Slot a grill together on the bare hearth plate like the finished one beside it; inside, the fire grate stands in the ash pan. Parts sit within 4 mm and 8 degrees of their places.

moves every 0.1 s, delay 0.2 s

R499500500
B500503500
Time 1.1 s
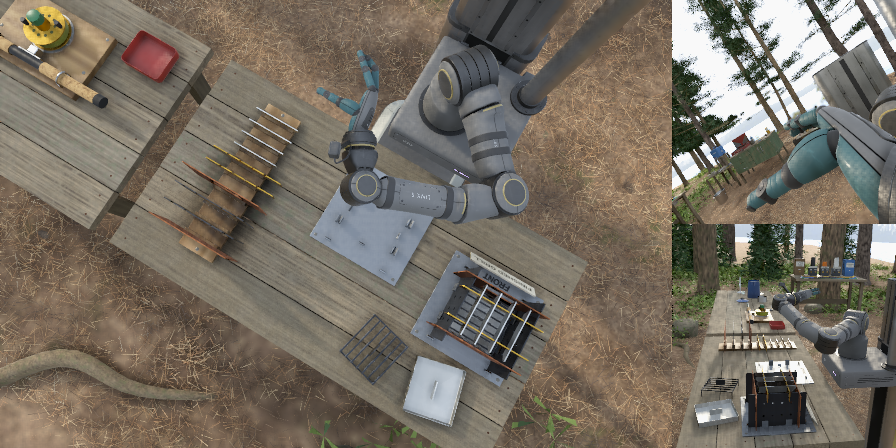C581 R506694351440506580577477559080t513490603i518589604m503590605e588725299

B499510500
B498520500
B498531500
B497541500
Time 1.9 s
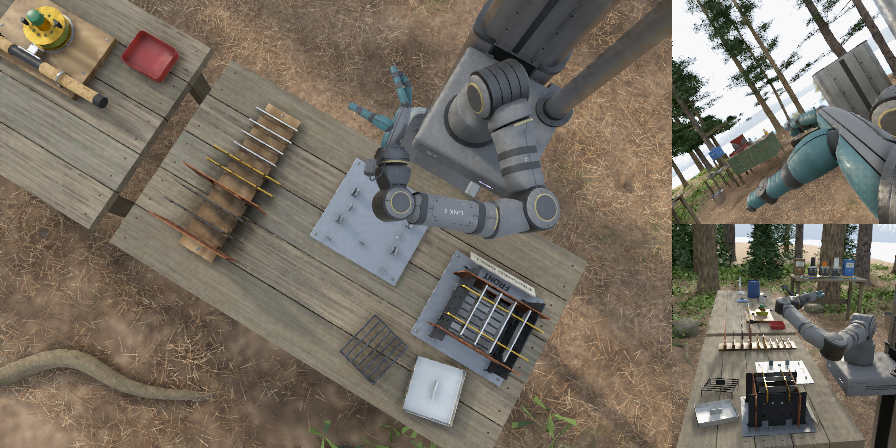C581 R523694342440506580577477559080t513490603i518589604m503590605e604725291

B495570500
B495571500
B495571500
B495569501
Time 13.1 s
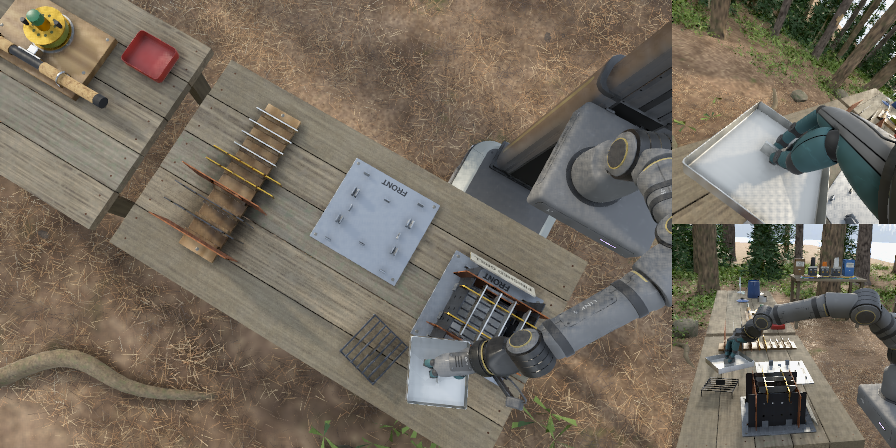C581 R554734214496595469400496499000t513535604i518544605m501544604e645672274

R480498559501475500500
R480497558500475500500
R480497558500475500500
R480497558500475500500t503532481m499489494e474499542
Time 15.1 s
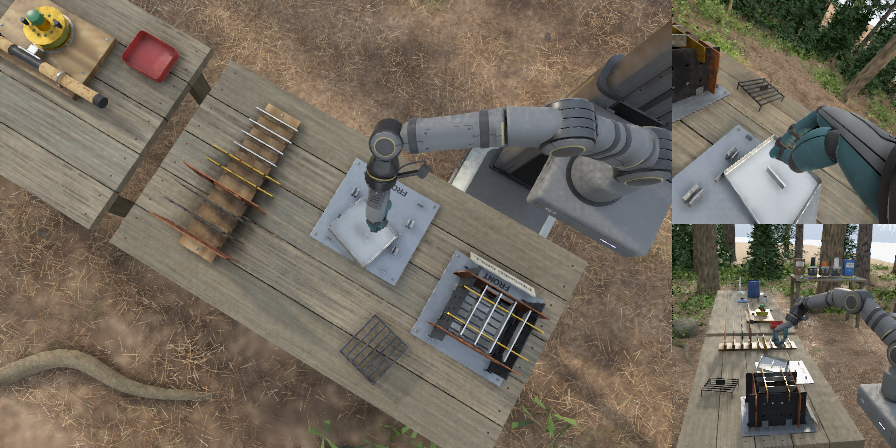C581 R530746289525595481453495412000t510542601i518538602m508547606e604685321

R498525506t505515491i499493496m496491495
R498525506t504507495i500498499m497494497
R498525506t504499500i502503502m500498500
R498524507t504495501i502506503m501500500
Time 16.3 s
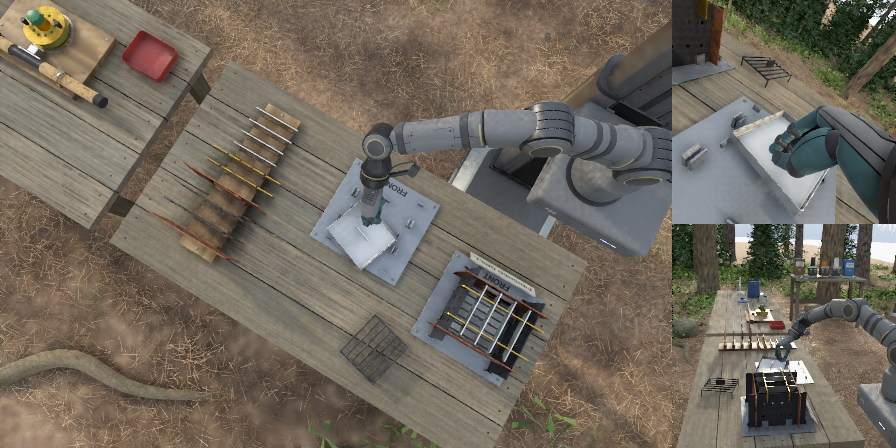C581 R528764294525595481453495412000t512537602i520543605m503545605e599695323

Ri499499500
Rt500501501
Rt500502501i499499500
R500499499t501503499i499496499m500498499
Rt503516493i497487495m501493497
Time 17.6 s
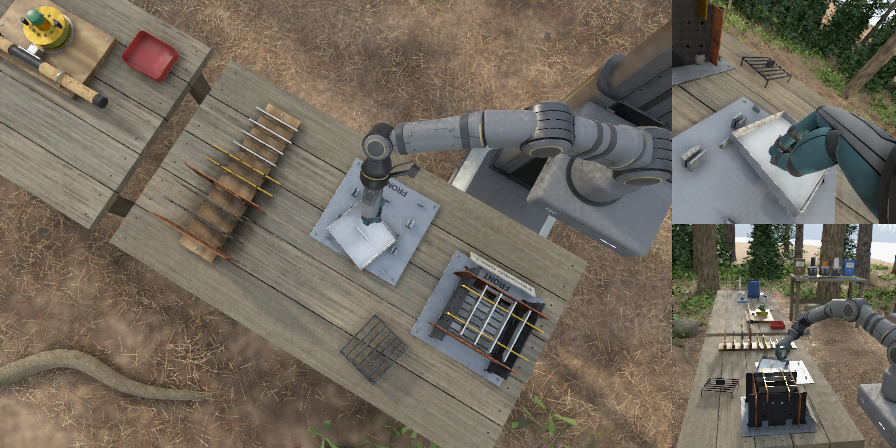C581 R528764294525595481453495412000t512535603i518542605m503541605e600695323

R488501486506517504500i500513501
R485501483507520505500i499507499
R485500483508521506500
R487500485507519505500t500500501i498500498
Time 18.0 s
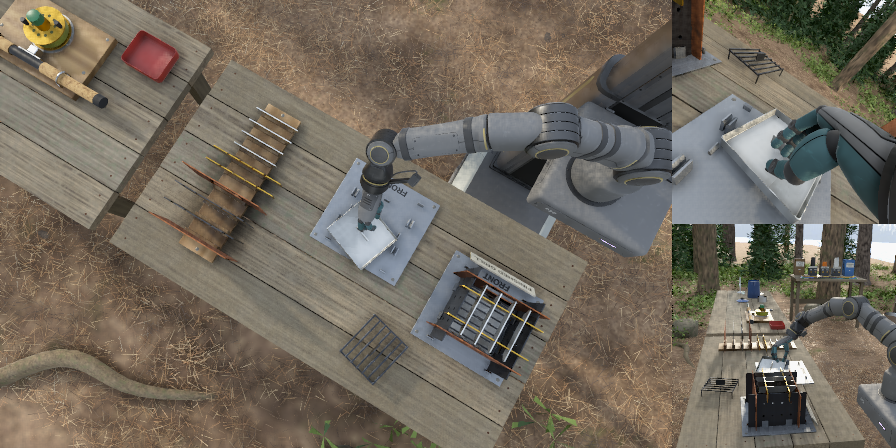C581 R525764291519597483441498419019t513523604i520555607m503554605e602690320

R490500489505514504500t500501500i499500499
R493500493503509503500t500501500
R496500496502505502500
R498500497502503501500
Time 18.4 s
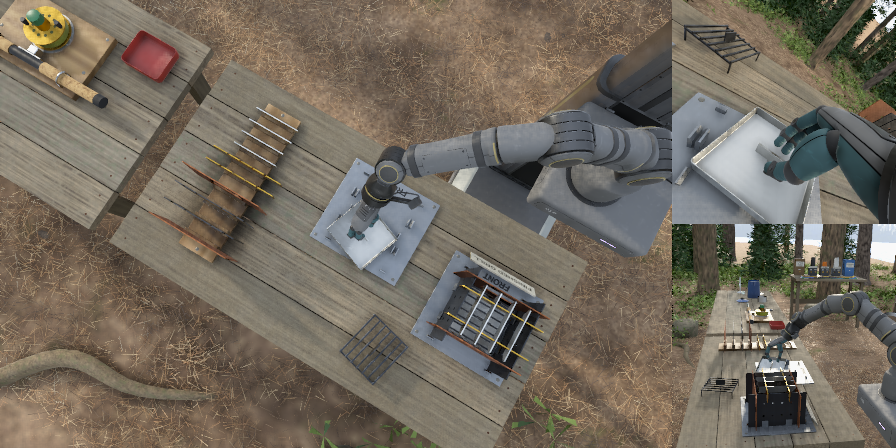C581 R520764286511599487426500433020t513523605i518556605m503555605e604686315

hold
R499500498
hold
hold
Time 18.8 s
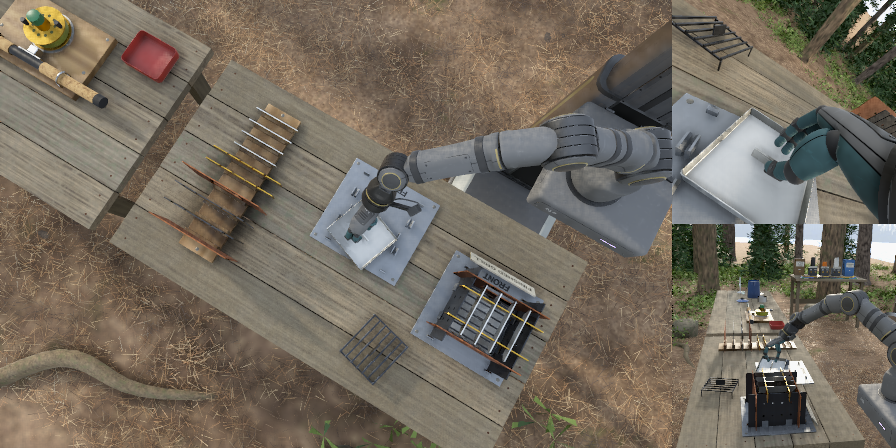C581 R519765285510599488423500436020t513523605i518556605m503555605e604686314

hold
R500508499500501501500t500503500i500499500m500497500
R500515499499501501500t500505500i500496500m500495500
R500519499
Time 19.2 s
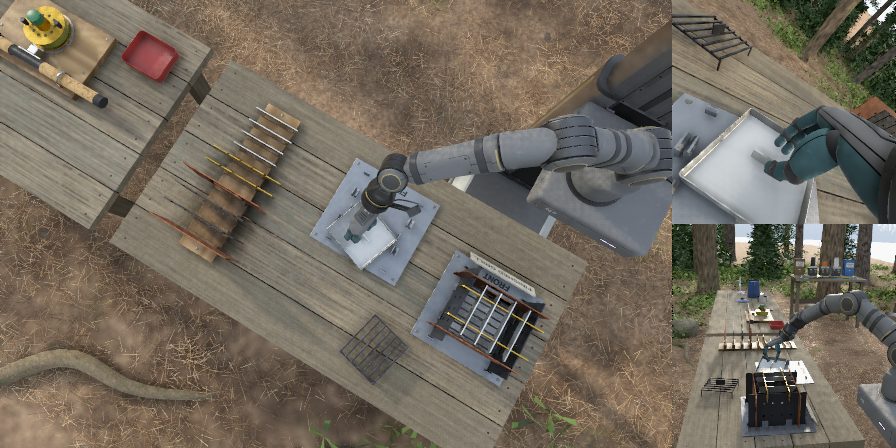C581 R519765285509599489423500436020t513523605i518556605m503555605e604686314

R500517499t500505500i500496500m500495500
Rt500505500i500496500m500495500
R500505499i500496500m500495500
Rt500505500i500496500m500495500
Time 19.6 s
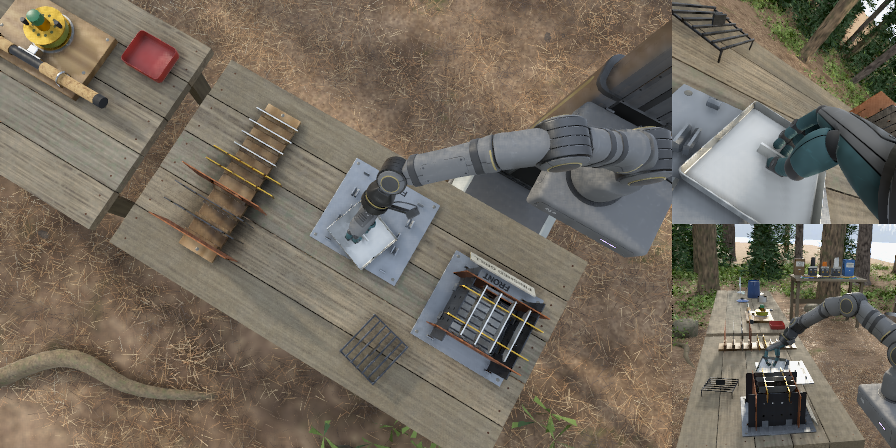C581 R519770285509599488423499436010t513528605i518552605m503550605e603688314

Rt500505500i500496500m500495500
Rt500500499i500496500m500496500
Rt500500499i500496500m500501500
Ri500495500m500501500
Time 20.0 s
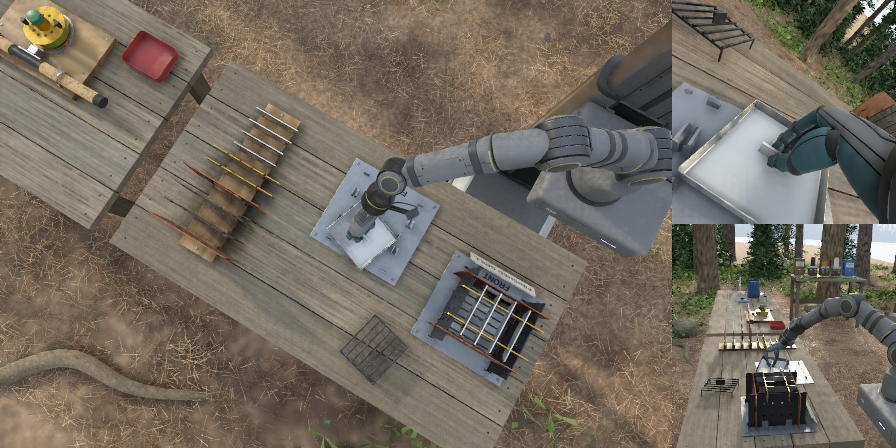C581 R519771285508599488423499436001t513532605i518547605m503544605e602688314

Rt500509497i500497498m500498499
Rt502522491i499489494m500493497
Rt504533483i498483489m501489495
Rt505535481i498481489m501489494
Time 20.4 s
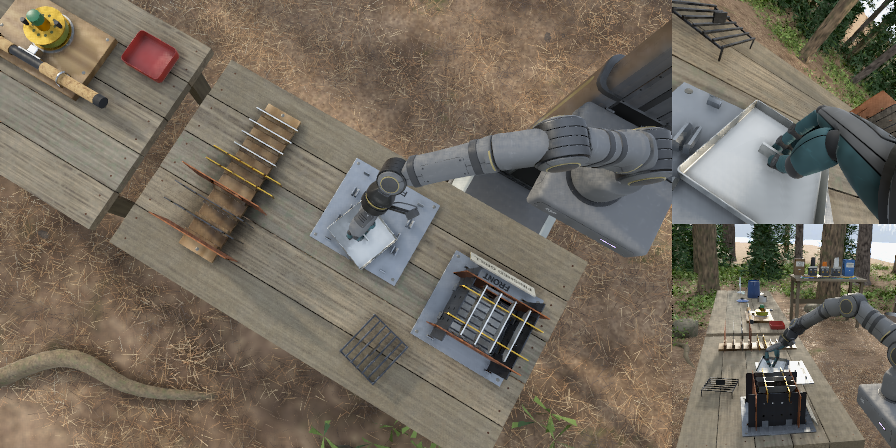C581 R519771285508599488423499436000t513531604i518544605m503544605e602688314

R500499500t504531483i499484491m501490495
R500492500t503524489i498488494m499492496
R500485500
R500482499t503525487i498486493m500491495
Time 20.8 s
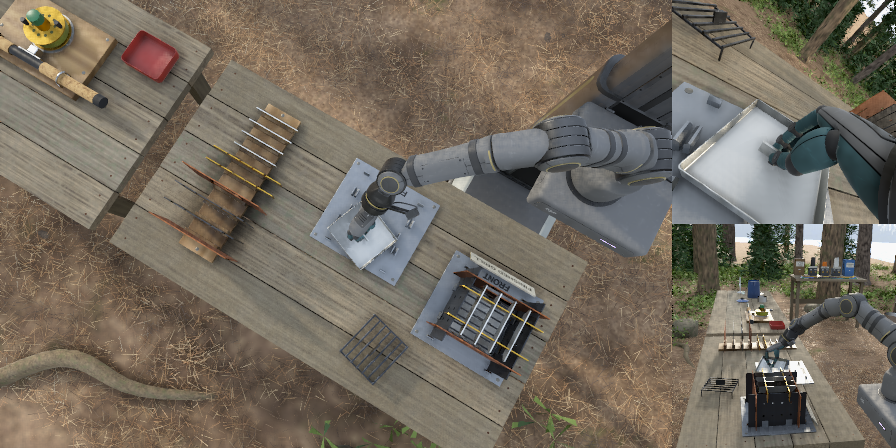C581 R519771285509599488423499436000t513534604i518543604m505543605e602688314

R501485499t503529484i495485492m502489494
R500490499t504532482i495484491
R500495500t504533481i496482490m501487493
Ri497481489
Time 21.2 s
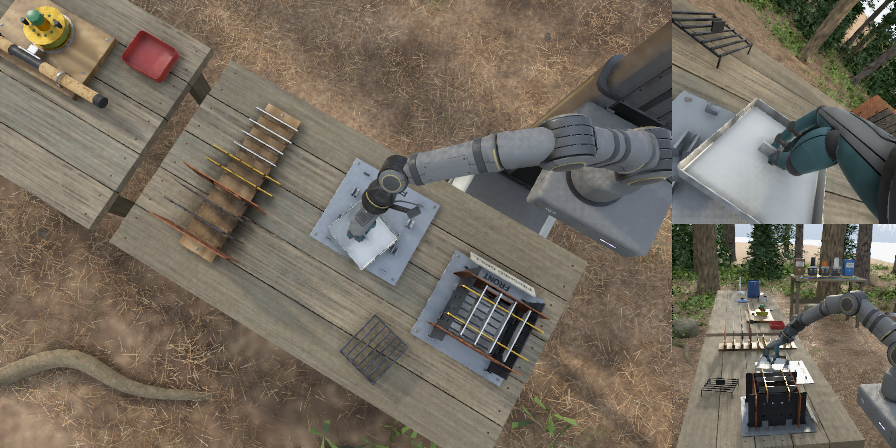C581 R519766285509599488423499436000t513534604i519543604m502543605e603686314

Ri498480488
hold
hold
R502494503496497499500
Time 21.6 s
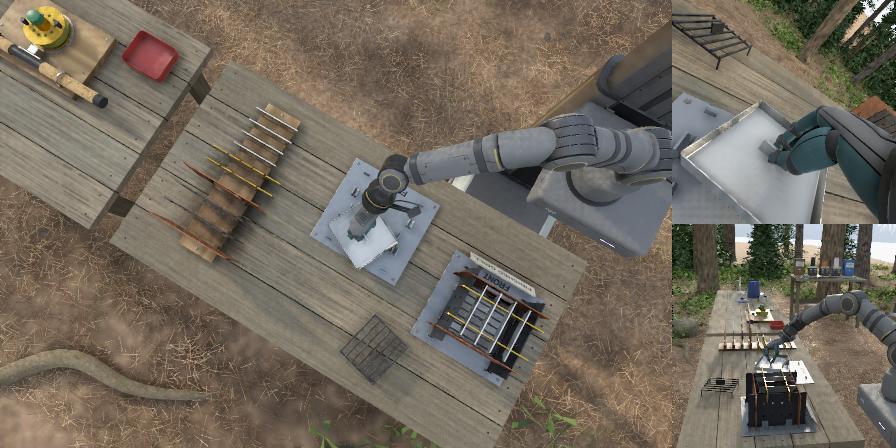C581 R519766285509599488423499436000t514534604i518544604m505543605e604686314

R504490505492494498500
R506488509490489497500
R508489510490485497500
R510492512493482497500
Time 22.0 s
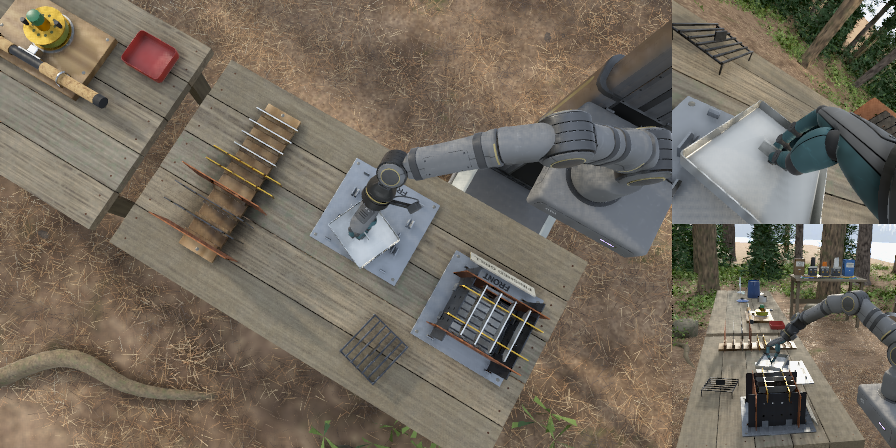C581 R520764286510598483425496434000t514534604i518544604m505543605e603686316

R511494513495480498500
R511497513497480499500
R511499512498480500500
R511504511500483500500
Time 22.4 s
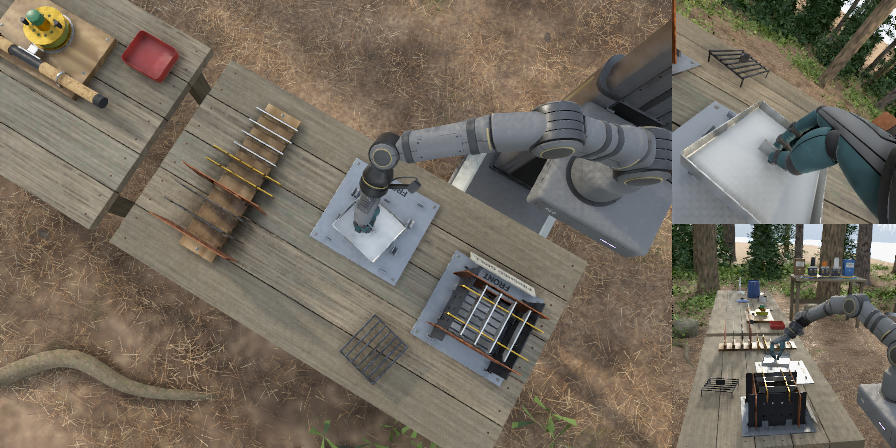C581 R523761289517596478440493420000t514534604i518544604m505543605e602690321

R510508509500487500500
R507508506500492499500
hold
hold
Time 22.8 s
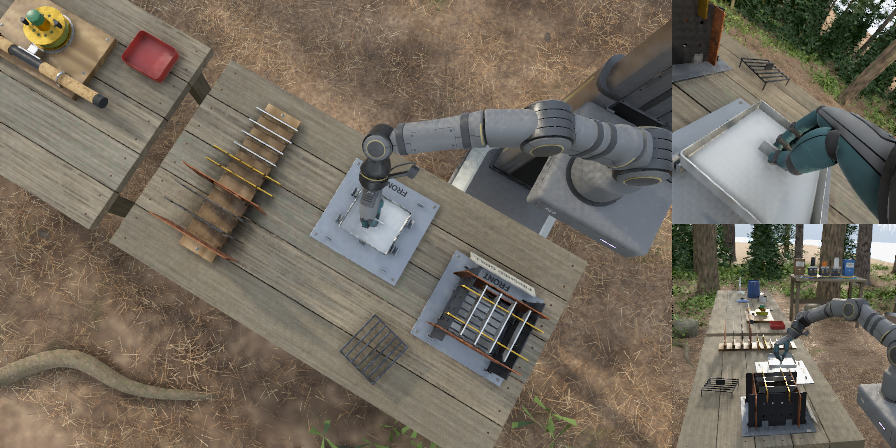C581 R527763293521596481456492411000t514534604i518544604m505543605e600694324

hold
Rt503532481i498481489m499488492
hold
R500501499501500501500
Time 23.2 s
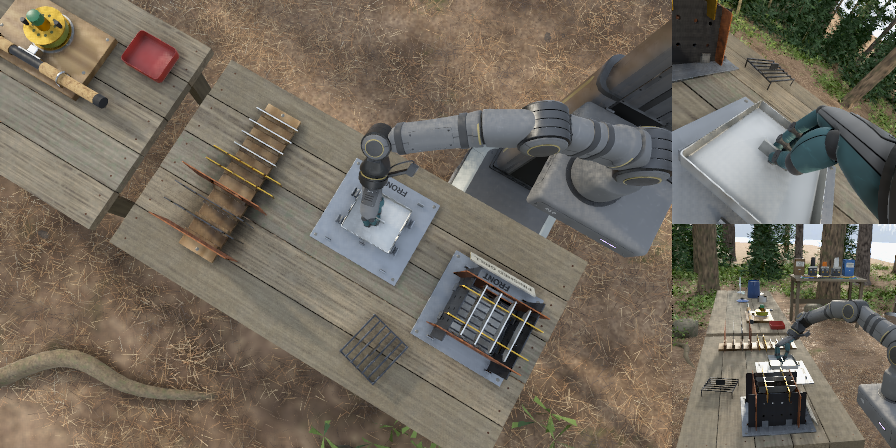C581 R527764294522596481458492410000t514534604i518544604m505543605e599696324

R499505499
R499508499501501501500
R499508499501501501500
R500507499
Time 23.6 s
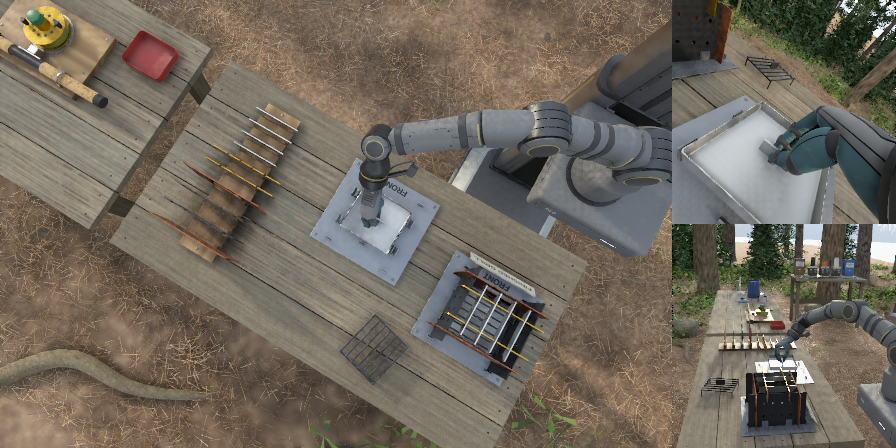C581 R527765294521596482458492410000t514534604i518544604m505542605e599696324

R500505499
R500505499
R500505499
R500505500
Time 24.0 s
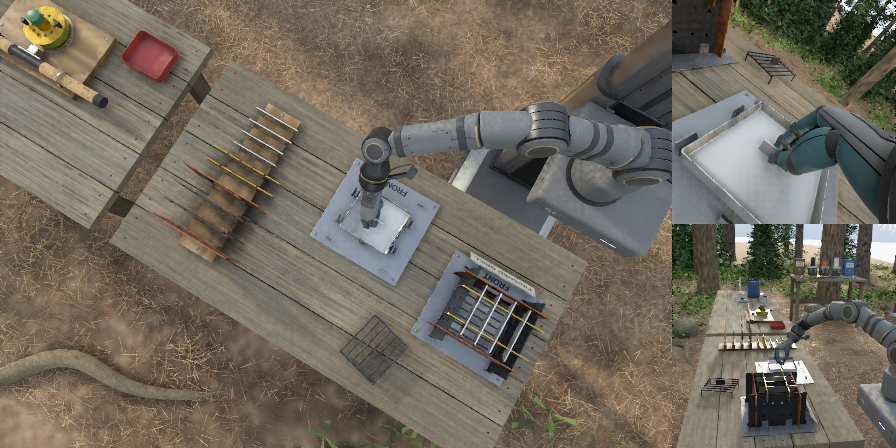C581 R527768293520596482457493410000t514534604i518544604m505542605e599697324

hold
hold
hold
hold
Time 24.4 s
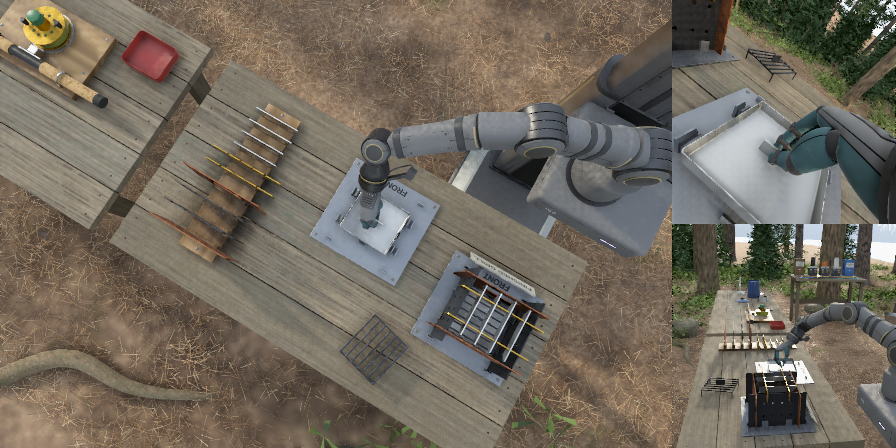C581 R527770293520596482457493410000t514534604i518544604m505542605e598698324

R501499499500499499500
R501500499499497498500
R501506499499497498500
R500512500
R500514500500499499500
R500511500
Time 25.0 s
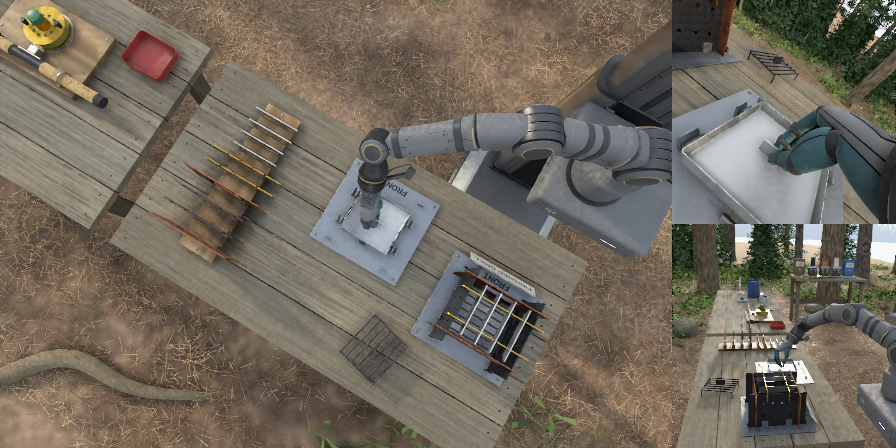C581 R527770293522596482459493409000t514534604i518544604m505542605e598700324

R500506499
hold
hold
R501502500t501525487i499486493m499490494
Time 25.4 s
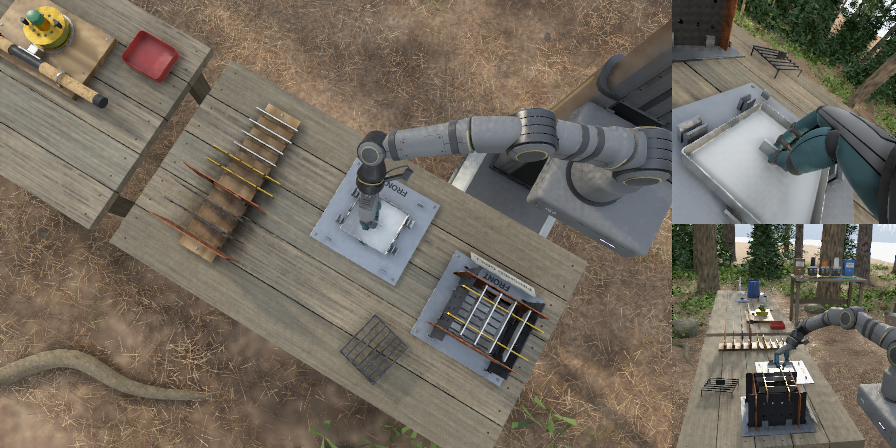C581 R527774293523596482460493409000t514534604i518544604m505542605e597704324

Rt500509497i500495498m499497498
Rt500499500i500501500m500501500
R500499500t500499500i500501500m500501500
R500492499t500498500i500501500m501502500
R500482499t500498500i500502500m500502500
R500469499t499494500i500506500m500507500
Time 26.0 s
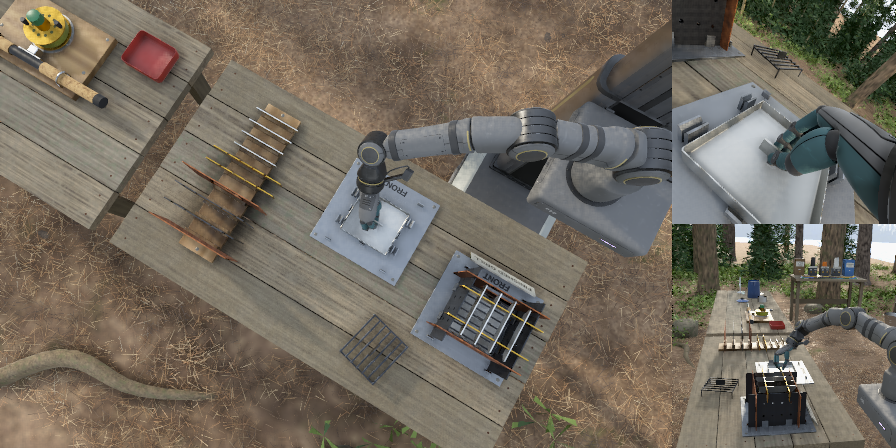C581 R527774293523596482460493409000t514532605i518546605m505544605e597704324

R500458500t499493499i500508500m499508500
R500448500t499495500i500505501
R500440500m499504500
R500435499
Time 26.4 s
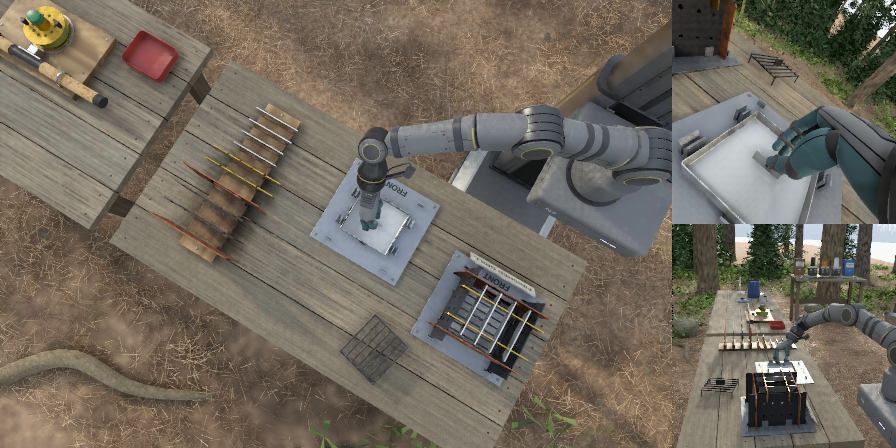C581 R527766293523596482460493409010t514528604i518551605m505550605e598699324

R500436499m499501500
R501444499
R501456500
R501473500
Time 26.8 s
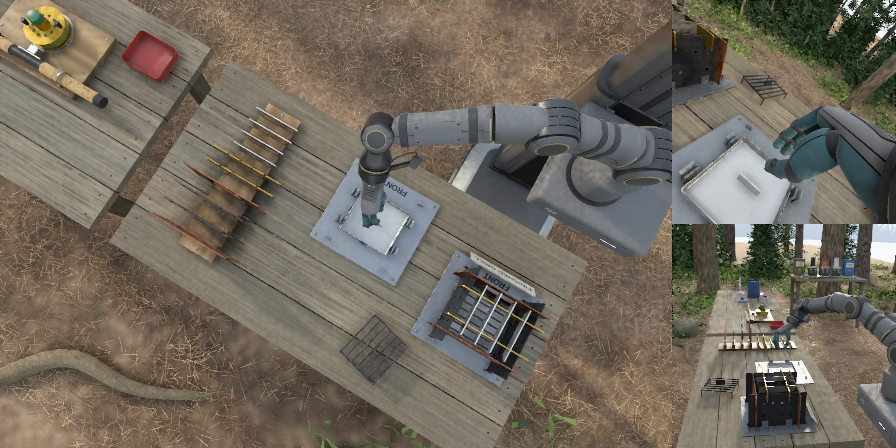C581 R527744293523596482460493409016t513525605i518553606m504554605e602690323

Ri500501500
hold
hold
hold
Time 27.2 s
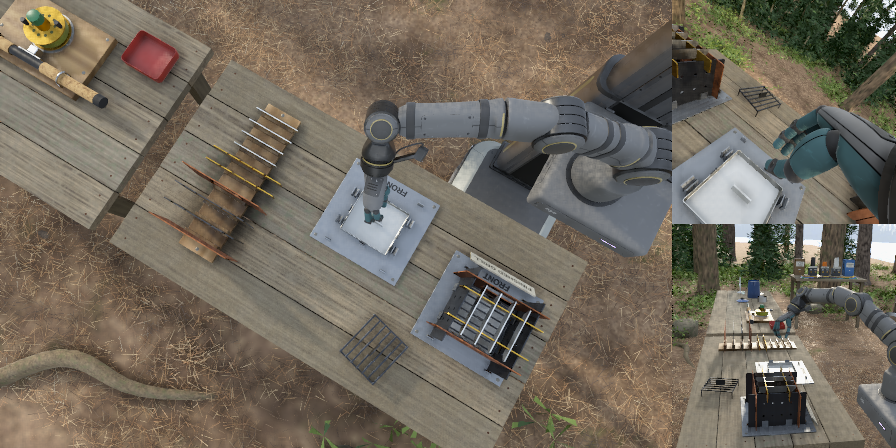C581 R527735294523596482460493409016t513525605i518553606m504554605e602689323

hold
B499495500
B497486500
B494475500
B492465500
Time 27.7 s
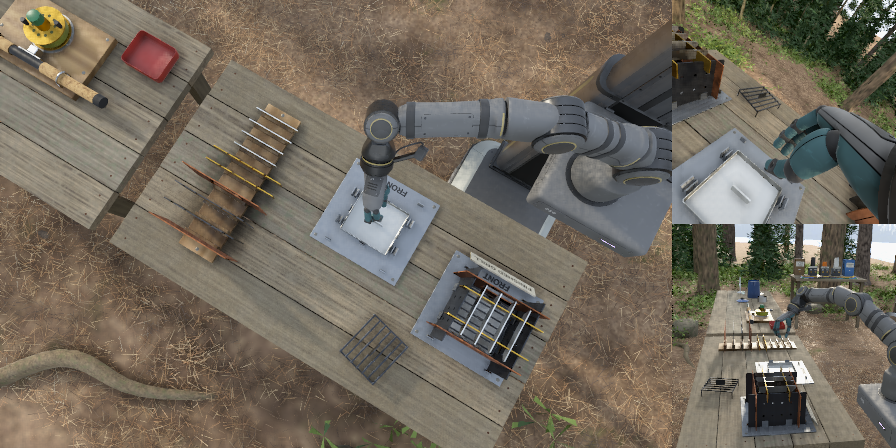C581 R527734294523596482460493409016t513525605i518554606m504554605e602689323

B490456500
B488448500
B486441500
B485436501
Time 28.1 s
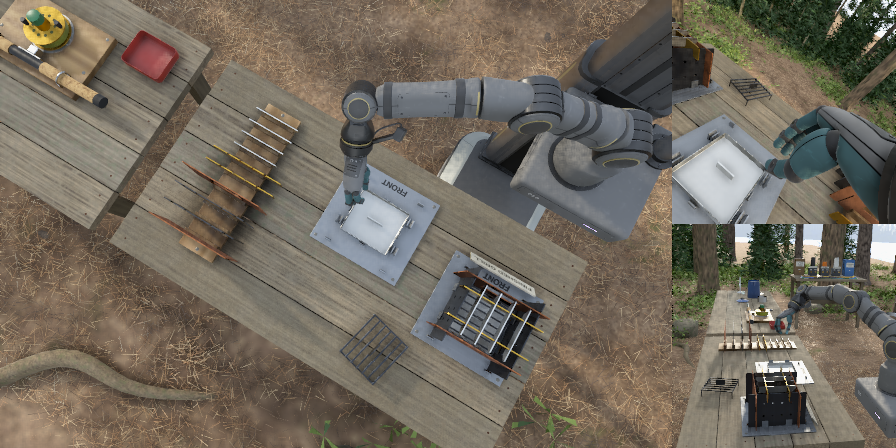C581 R515735305523596482460493409016t513525605i518554606m504554605e592689333

B485433501
B485431500
B484430500
B484431500
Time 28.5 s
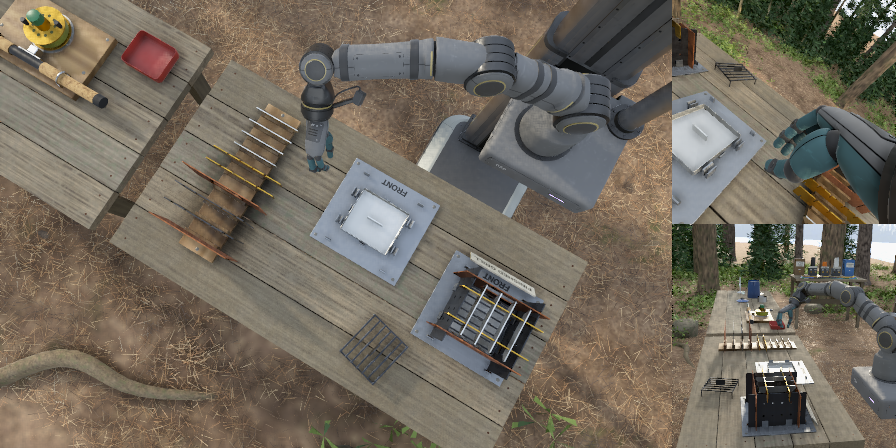C581 R495735324523596482460493409016t513525605i518554606m504554605e573689351

B485435500
B487440500
B488446501
B489452501
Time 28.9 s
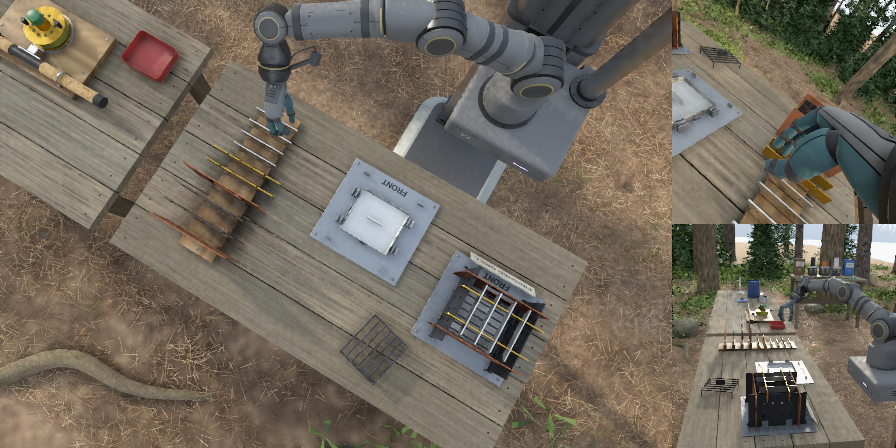C581 R474735344523596482460493409016t513525605i518554606m504554605e552689371

B491461500
B493471500
B496481500
hold
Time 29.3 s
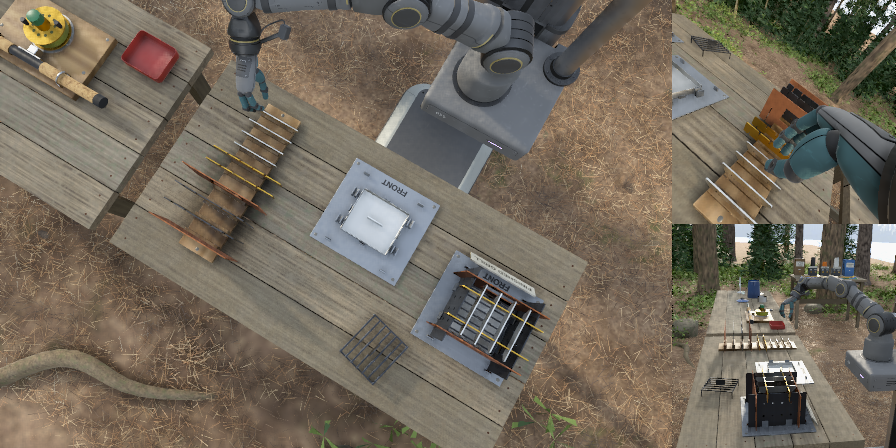C581 R459735358523596482460493409016t513525605i518554606m504554605e535689387

hold
R501499498
hold
hold
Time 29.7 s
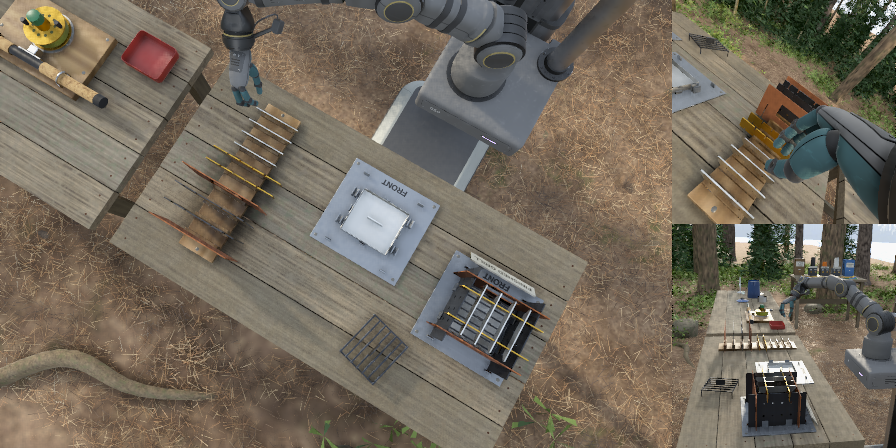C581 R458735359523596482460493409016t513525605i518554606m504554605e533689389

hold
hold
R505501490500498502500t500498500i500502500m500502501
R511502479499496505500
R519504462499492509500m500502500
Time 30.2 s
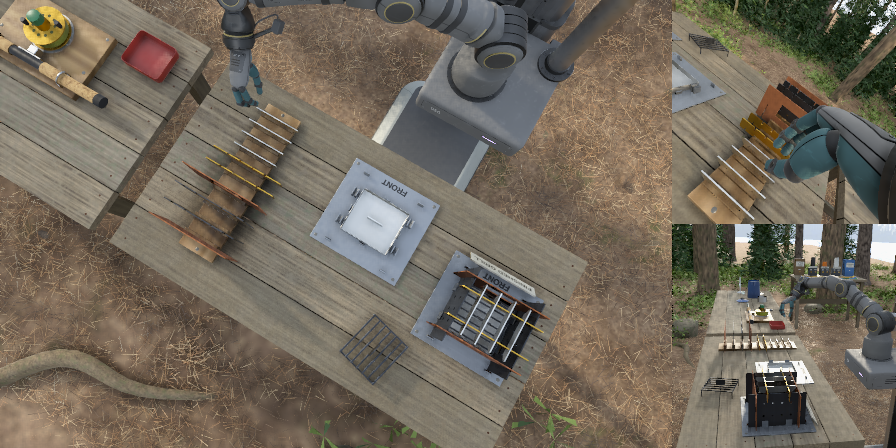C581 R458735359523596482460493409016t513525605i518554606m504554605e533689388

R526505449499489511500
R530507440499487513500
R533507437498487514500
R533508436498487515500
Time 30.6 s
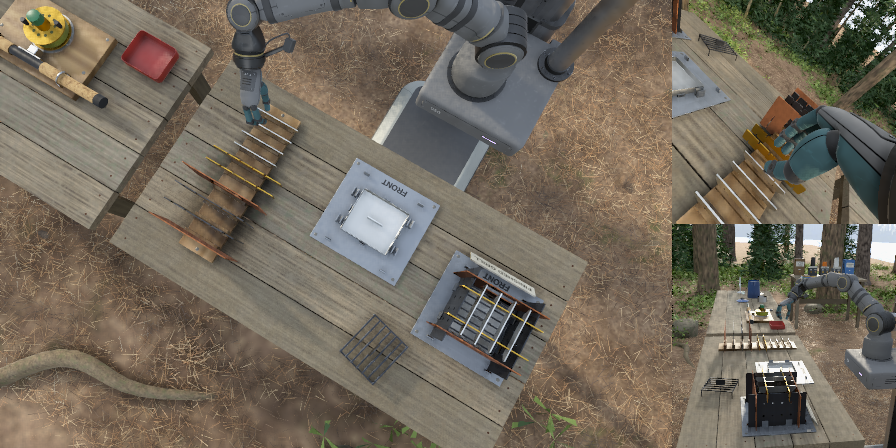C581 R465736344514598483471488405020t513523605i518556606m504556605e539679384

R533507436498487515500
R533508436498486514500
R533508436498486514500
R533508437498486514500
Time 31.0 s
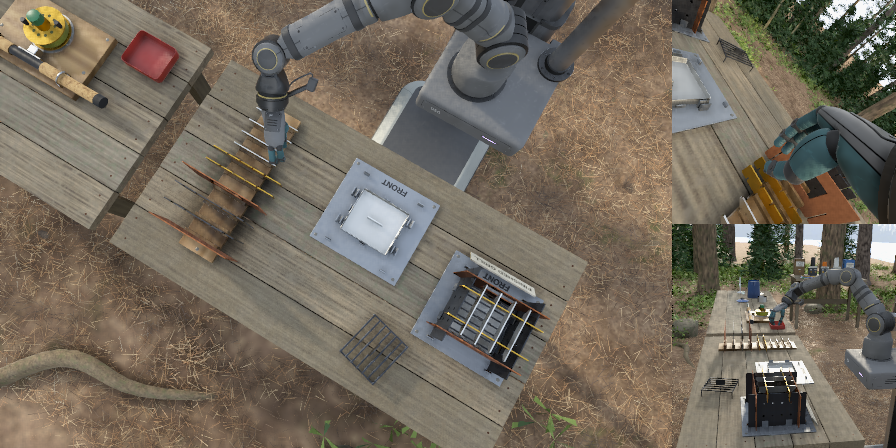C581 R474739325501598482486483402020t513523605i518556606m504556605e544673380

R533508436498487514500
R532508437498487514500
R532508437498487515500
R532508437498486515500
